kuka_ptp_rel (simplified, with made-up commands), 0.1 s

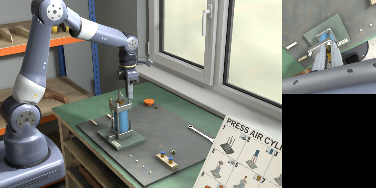R joints 0 28 86 0 66 -167, 502 -1 216, 0 0 -100, -24 -97 0, 12. Torso joints 471. Base. Camera -233 -1166 826, 52 76 -40, 82 -57 -2

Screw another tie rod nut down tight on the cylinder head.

PTP_REL {A1 -0.05, A2 0.24, A3 0.26, A4 0.00, A5 -0.51, A6 0.05}
GRIP(0.0)
